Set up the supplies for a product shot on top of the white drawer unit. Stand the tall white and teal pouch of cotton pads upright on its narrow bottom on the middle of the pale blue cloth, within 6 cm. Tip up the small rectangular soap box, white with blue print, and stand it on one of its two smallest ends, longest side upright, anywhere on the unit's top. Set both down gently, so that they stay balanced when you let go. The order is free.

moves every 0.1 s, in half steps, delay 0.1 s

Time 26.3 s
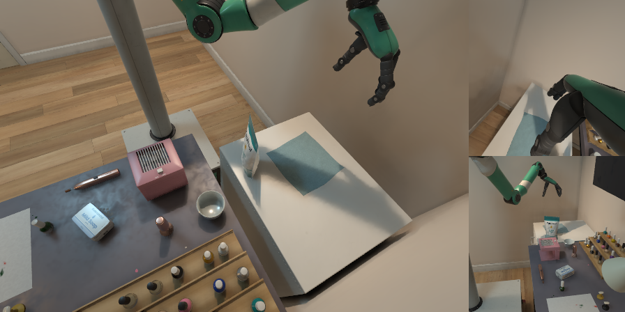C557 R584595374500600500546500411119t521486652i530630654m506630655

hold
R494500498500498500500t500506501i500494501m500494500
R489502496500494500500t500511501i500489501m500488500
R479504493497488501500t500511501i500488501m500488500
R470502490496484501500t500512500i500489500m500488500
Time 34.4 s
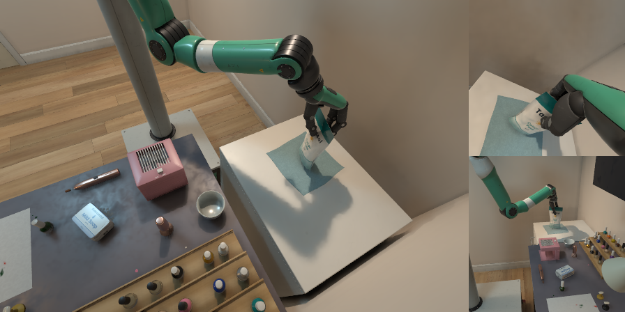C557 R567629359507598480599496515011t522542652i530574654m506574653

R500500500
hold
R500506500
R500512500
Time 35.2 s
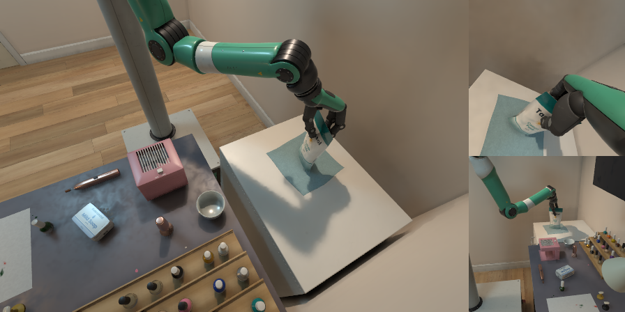C557 R567631359508598480599495515011t522542652i530574654m506574653

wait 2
Rt500505499i500496499m500498500
Rt500499500i500499500m500499500
Ri500501500m500501500
Rt500499500i500502500m500502500
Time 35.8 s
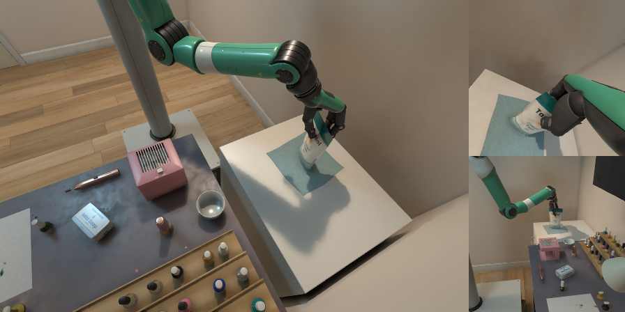C557 R567632359508598480599495515012t522542653i530574654m505574654

Rt500499500i500503500m500503500
Rt500498500i500503500m500503500
Rt500490500i500509500m500509500
Rt500488500i500511500m500512500
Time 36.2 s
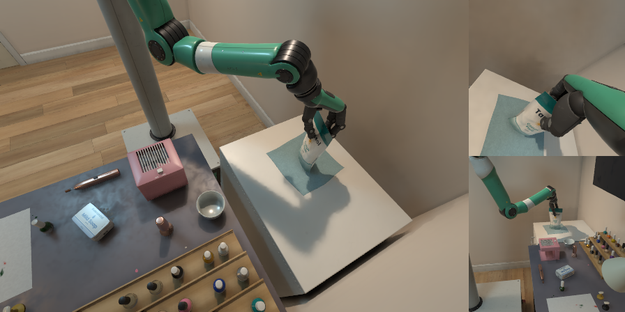C557 R567632359508598480599495515017t521539653i530577654m505577654

Rt500489500i500510500
hold
hold
R498488499t500496500i500504500m500504500
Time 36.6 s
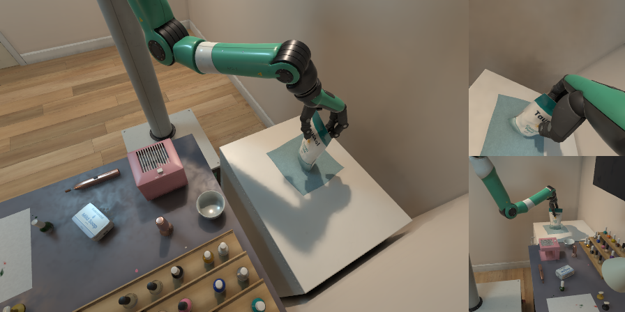C557 R567632359508598480599495515041t521527653i530589654m505588654

R498474499t500491500i500509500m500510500
R501456498t500486500i500514500m500515500
R503440499t500483500i500517500m500517500
R500422500t500482500i500518500m500518500
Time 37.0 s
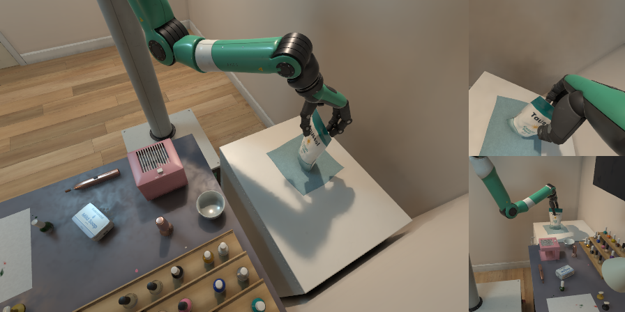C557 R567626359508598480599495515058t521519653i530597655m505597654

R494412498499502502500t500486500i500513500m500513500
R476420490499512504500
R458436481499524504500
R441458476498530506500
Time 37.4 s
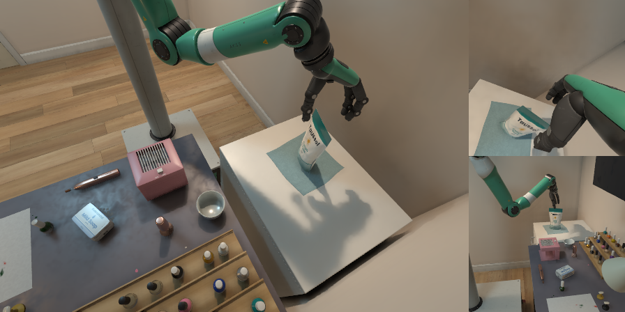C557 R565608358506598479599496511094t521501653i530615655m505615654

R433476473497534508500
R432486471497536508500
R428488469497536508500
R424488468497536508500
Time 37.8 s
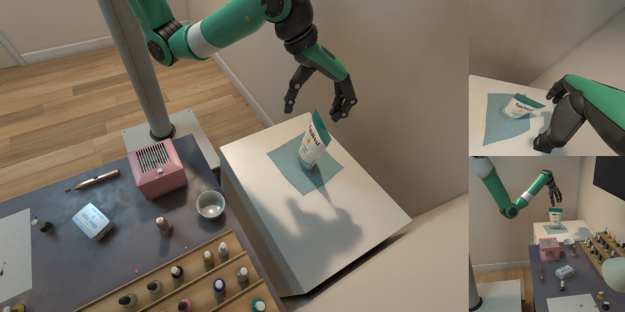C557 R550601352497597477599499486095t521500653i530616655m505616654

R422490467497536508500
R422492467497536508500
R419494466497536508500
R417494464497536508500
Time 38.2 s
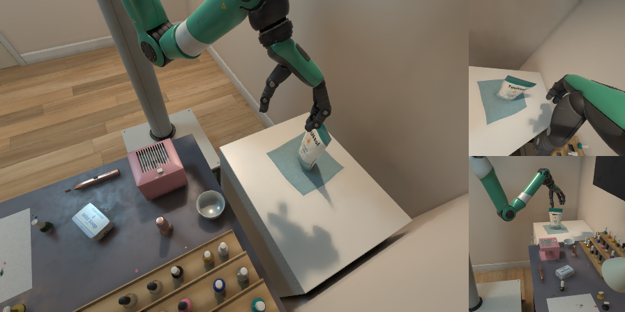C557 R533599345487597478591503460095t521500653i530616655m505616654

R415496463497534508500
R412498462497534509500
R410500461497536509500
R408500460497536508500
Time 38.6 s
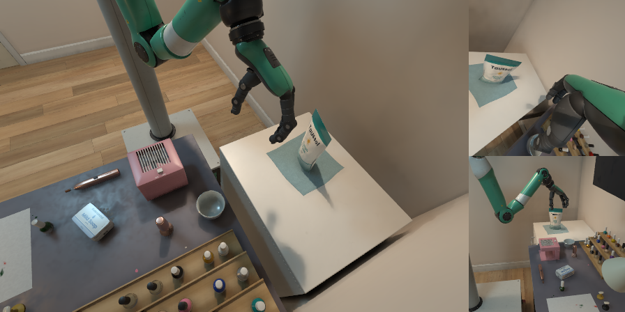C557 R513597337477596482577506437095t521500653i530616655m505616654

R407500458497536508500
R407502458497536509500
R406502460497536509500
R404502459497534508500
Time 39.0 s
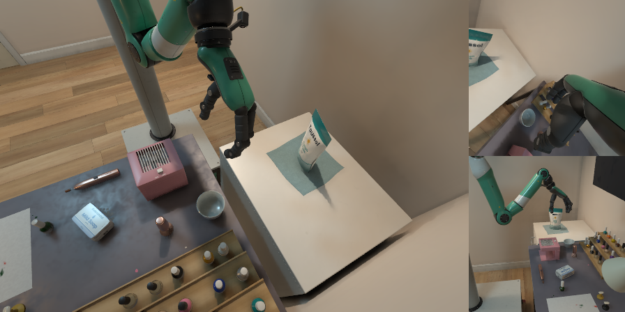C557 R492597329469594488557508418095t521500653i530616655m505616654

R405502457496534507500
R407502458495536509500
R407504458497536509500
R408508458497536508500
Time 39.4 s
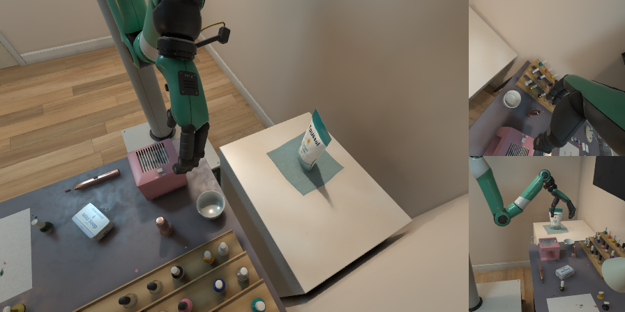C557 R471598321462593495532508406095t521500653i530616655m505616654

R410514461497536508500
R412520462497534509500
R414524460495534509500
R416530461496534507500
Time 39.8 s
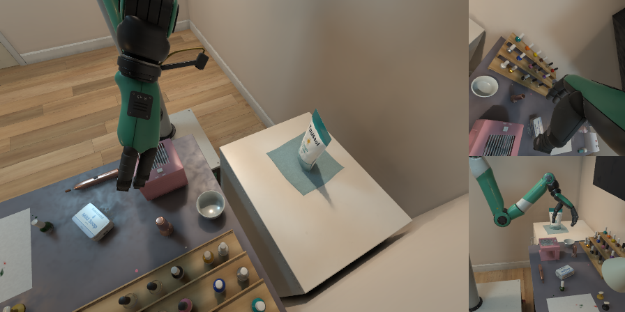C557 R450600313458591505505508400095t521500653i530616655m505616654

R417536464497534508500
R421542465497536508500
R423548465496536507500
R425556466496534507500
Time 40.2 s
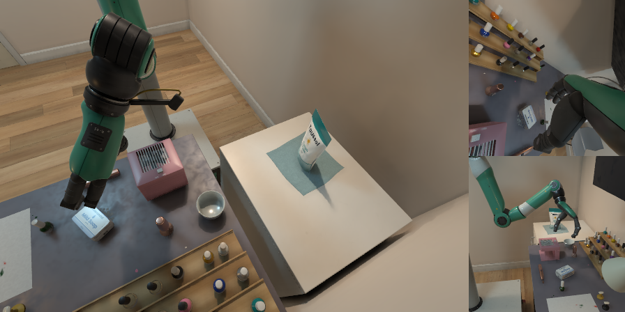C557 R432608305457589516478506403095t521500653i530616655m505616654

R429562467497532508500
R434568469496532507500
R441574474496528507500
R456570481496520505500
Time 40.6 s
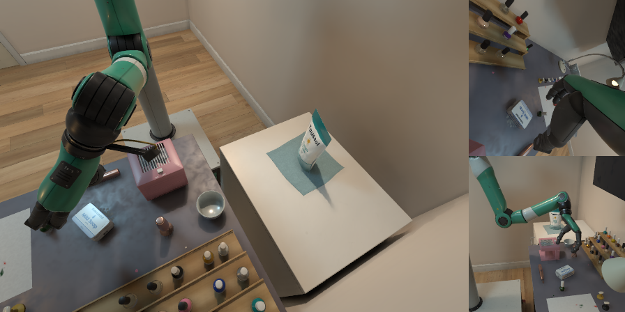C557 R416621299459587525452503412095t521500653i530616655m505616654

R468560487497514503500
R483546494
R494534498499502502500
R500518500
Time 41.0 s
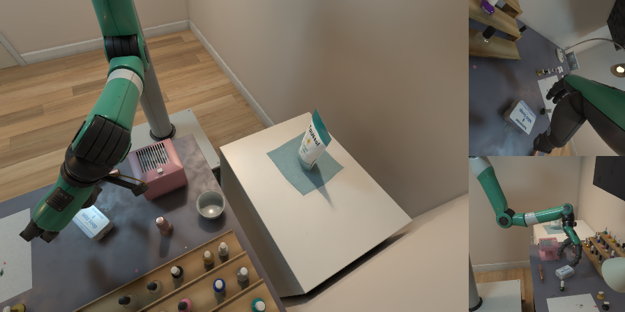C557 R409634296460587529442501418095t521500653i530616655m505616654

hold
hold
R500512500t500505501i500497500m500497501
R500528500t500507501i500495500m500494501
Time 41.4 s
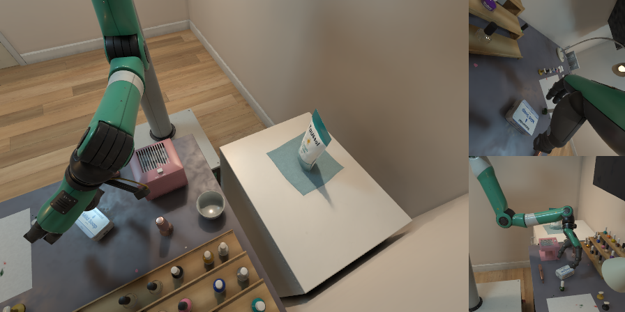C557 R409637296459587529442500419095t521500653i530616655m505616654

R502544501t500506500i500495500
R504556499i500496500m500496500
R506558500t500501500m500499500
R504550499t500506500i500494500m500497499
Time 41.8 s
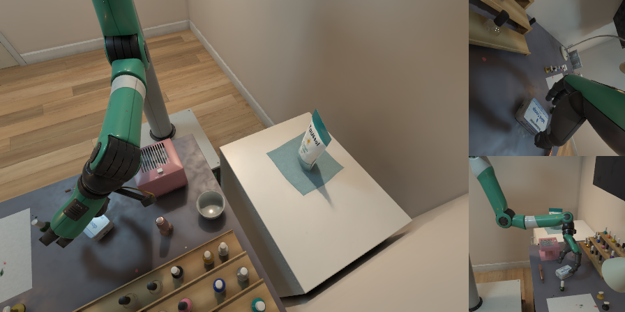C557 R409647296459586530442501419083t521507653i530610655m505610655

R503540499t500501500i500499500m500499500
R503528499
R502514501
Rt500498500
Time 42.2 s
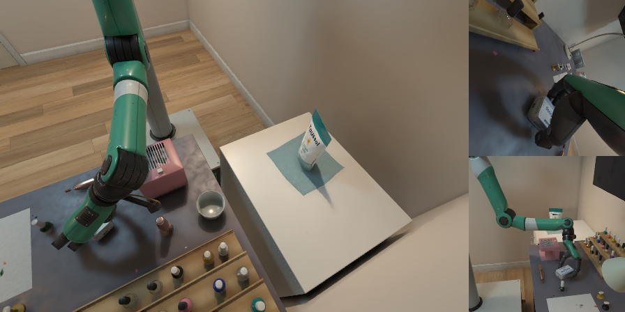C557 R410655296459586530442500419080t521509653i530608655m505609655

R500500500
hold
Rt500503500i500497500m500497500
Rt500509500i500492500m500492500
Rt500512500i500488500m500488500
Rt500511500i500488500m500488500
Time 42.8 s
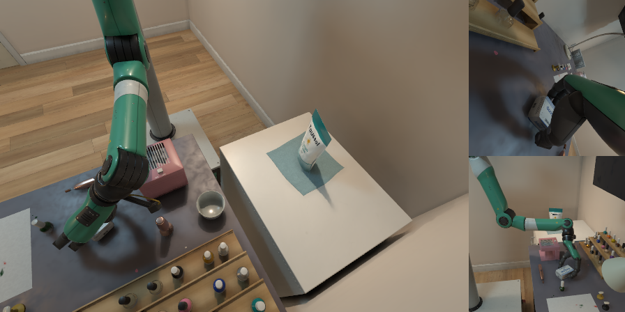C557 R410655296459586529442500419075t521510653i530605655m505606655

Rt500510500i500488500m500488500
Rt500501500i500498500m500500499
Rt501512499i500494499m500499499
Rt502523496i500489498m501496498
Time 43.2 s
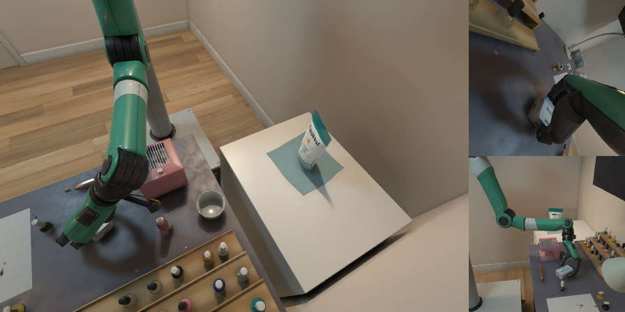C557 R410655296459587529442500419059t521517654i530596655m505596655

Rt502525495i500486497m501493498
Rt502526495i500482497m500489498
Ri500481497
Rm500489498
Rt501526495
R500498500
R500488500
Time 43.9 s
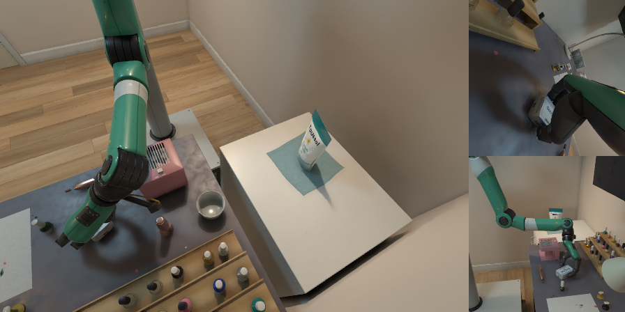C557 R410656296459586529442500419055t522520653i530595655m506596654

R500474500
R502456501
R508440503499500497500
R518424508496500492500
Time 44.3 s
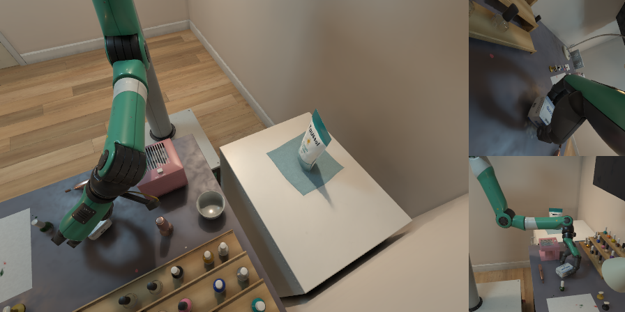C557 R410650296459587529442500419055t522520653i530595655m506596654

R532416513494498487500
R542416519491496482500
R551418524491496478500
R559422526491496476500
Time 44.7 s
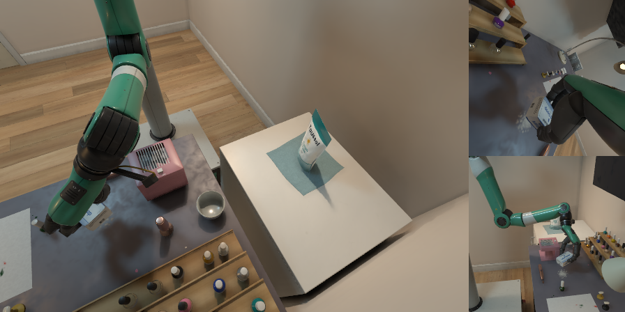C557 R417632298467592523444501417055t522520653i531595655m506596654

R566428529492496474500
R572436531490496473500
R576442532489496471500
R580452533489496471500
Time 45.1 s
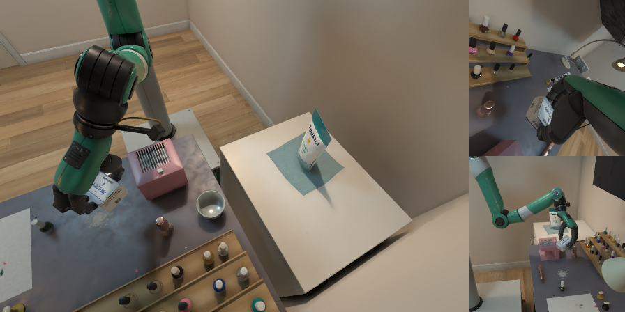C557 R432617304485598513447503415055t521520653i531595655m506596654

R583462536489496471500
R586472538489496471500
R588478538488496468500
R590488539488494468500
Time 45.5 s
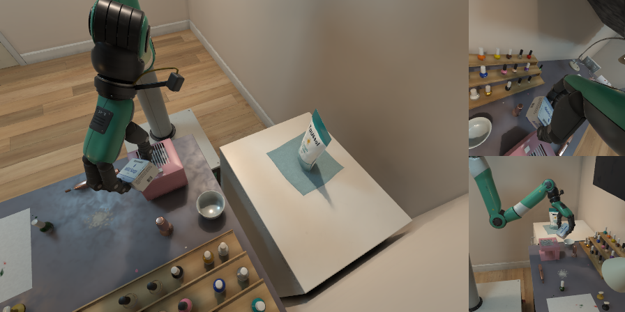C557 R451608311506600503451505413055t521520653i531595655m506596654

R591496537487494470500
R593500538487496470500
R592504540488496468500
R590512539488494468500
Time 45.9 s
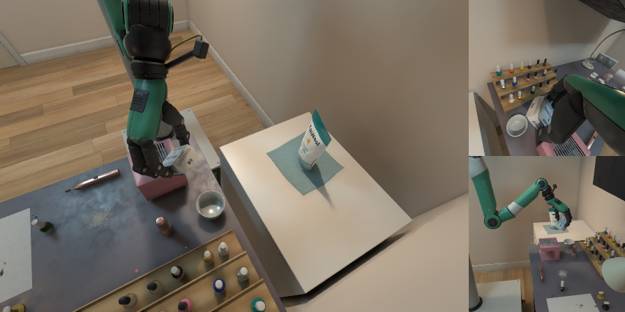C557 R472606319528596492456506410055t521520653i531595655m506596654

R591520537488494468500
R591528537488494468500
R586536538488494468500
R583546536486494468500
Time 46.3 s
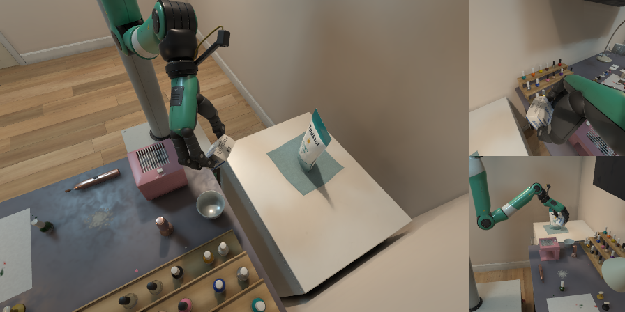C557 R493609327548586485461505408055t521520653i531595655m506596654

R580554533486494468500
R574564531487496470500
R570572530488496473500
R564578528488494473500
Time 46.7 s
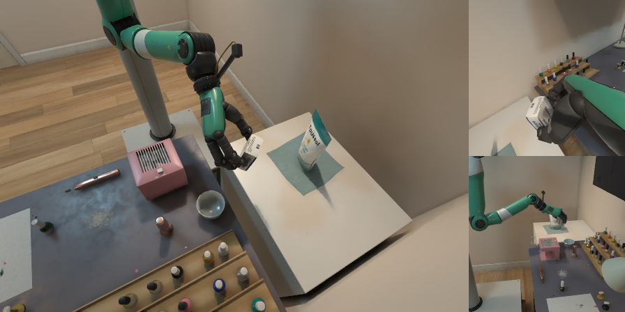C557 R512620333566572478465503406055t521520653i531595655m506596654

R559584526488494473500t503526495i499482497
R551588524489496475500
R544586521492496480500
R528580516496496486500
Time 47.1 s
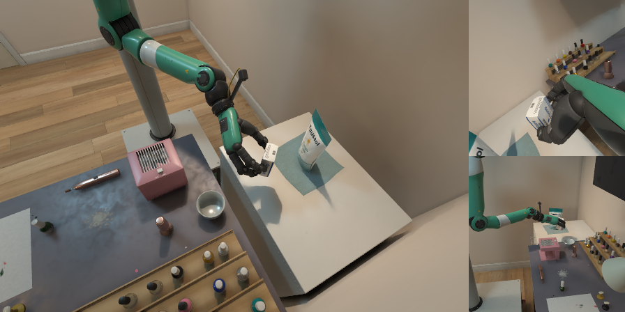C557 R526637338579556474469500405055t522520653i530595655m506596654

R514570509
R507550504
R501532503
R499516502500500500500
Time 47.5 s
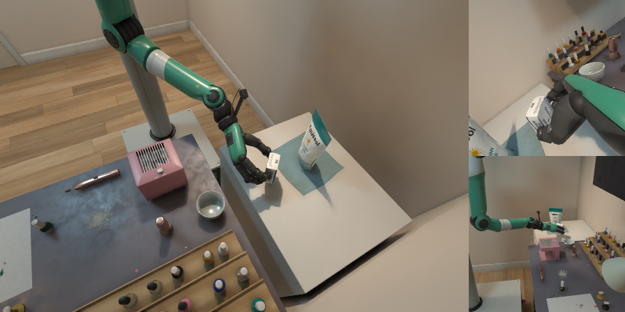C557 R530651340583550474470500405055t522520653i530595655m506596654

R500506500
hold
hold
hold
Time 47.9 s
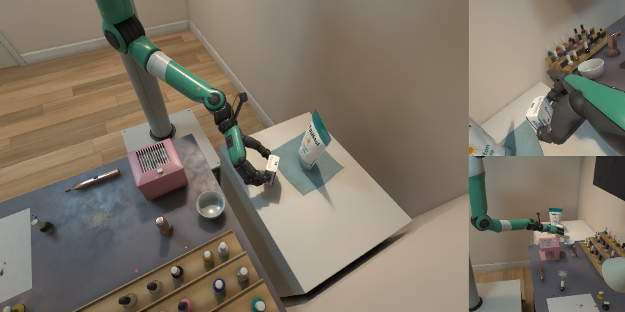C557 R530654340583550474470500405055t522520653i530595655m506596654

R500504500
R500508500
R500510500
R500510500
R500510500
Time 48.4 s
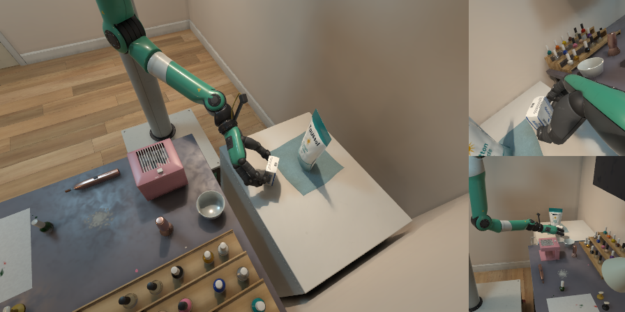C557 R530655340583550474470500405055t522520653i530595655m506596654

R500498500
hold
R500500500
hold
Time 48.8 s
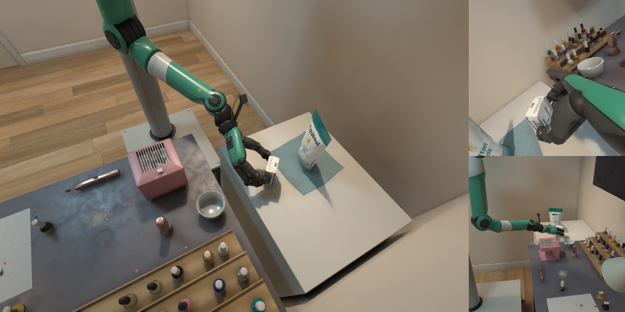C557 R530656340582550474470500405055t522520653i530595655m506595654

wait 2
Rt501521497i499486498m501493499
R500500500501500498500t500508499i500494499m500497499
Rt500499500i500501500m500501500
R500500500500500500500t500499500i500501500
Rt501499500i500502500m500502500
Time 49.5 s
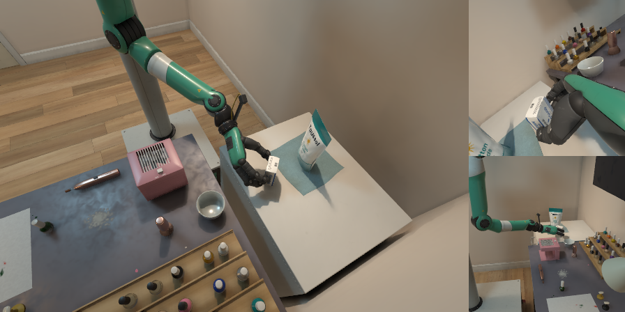C557 R530656340583550474470500405059t522517653i530596655m506596654

Rt501499500i500502500m500502500
Rt500496500i500505500m500505500
Rt500490500i500510500m500510500
Rt499490500i500511500m500510500
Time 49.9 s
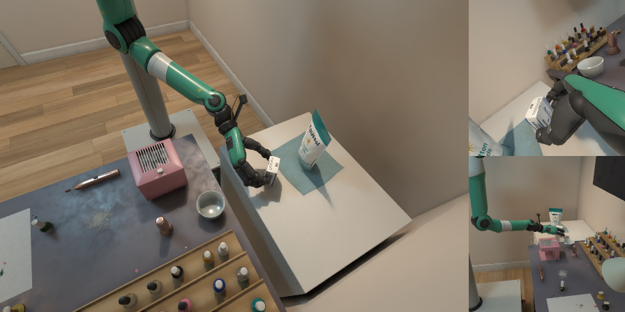C557 R530656340583550474470500405065t522515653i530600655m506600654

Rt499493500i500507500
Rt500498500
R497496501t500497500i500503500m500504500
R493488502t500492500i500509500m500509500
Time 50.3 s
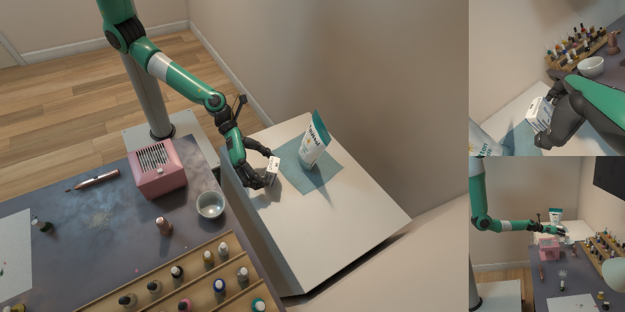C557 R530655340583550474470500405082t522506653i530609655m506609654

R486476504t500487500i499513500m500514500
R479464506t500485499i499512500m500517500
R477450507t500487499i500509500m500513500
R479436506i500506499
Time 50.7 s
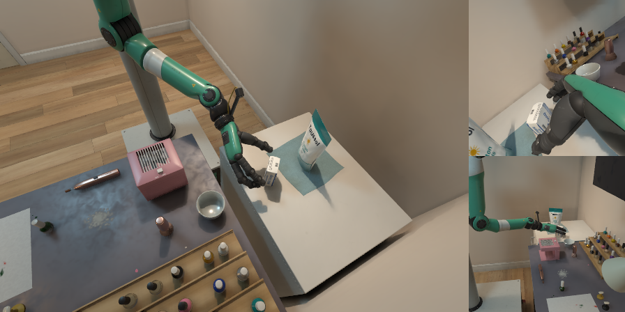C557 R527649341583550474470500405113t521491653i530623655m505625655

R484428503i500505499
R493422502
R500428500
R500440500
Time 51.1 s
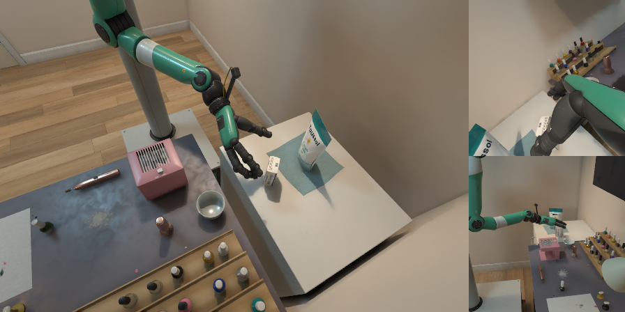C557 R524633342583550474470500405119t522486652i530630654m505630654

R500454500
R500468500
R500482500
R500492500
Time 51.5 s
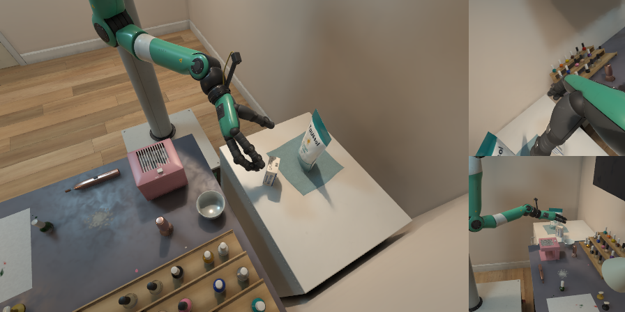C557 R524624342583550474470500405119t521486652i530630654m505630654

hold
hold
hold
hold
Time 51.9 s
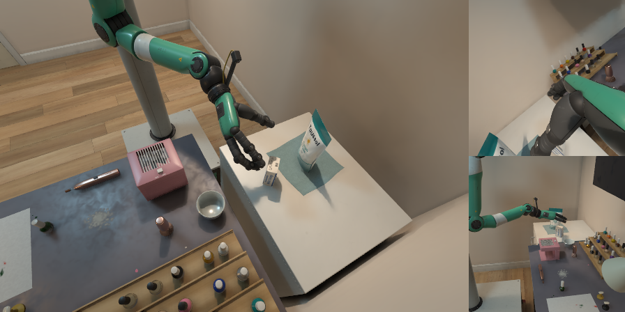C557 R524623342583550474470500405119t521486652i530630654m505630654

hold
hold
hold
hold
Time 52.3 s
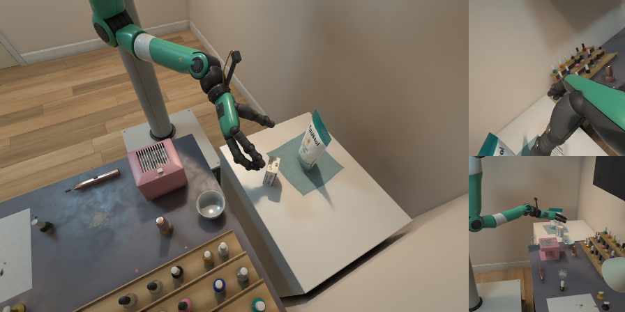C557 R524623342583550474470500405119t521486652i530630654m505630654

done
